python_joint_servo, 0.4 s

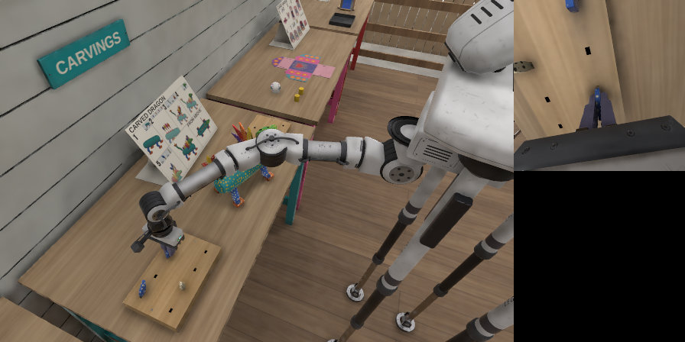R joints -17 91 -106 48 -77 77 -34, 757 452 63, 0 3 -100, 99 14 0, 7. Torso joints 672. Base. Camera 283 733 933, 34 -60 -72, -86 -51 2
arm.servo_j([-0.305, 1.591, -1.855, 0.843, -1.348, 1.349, -0.586])
arm.gripper.move(0.007)
torso.move(0.672)
base.move(0.000, 0.000, 0.000)

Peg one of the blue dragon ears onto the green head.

arm.servo_j([-0.240, 1.661, -1.828, 0.945, -1.328, 1.394, -0.588])
arm.gripper.move(0.001)
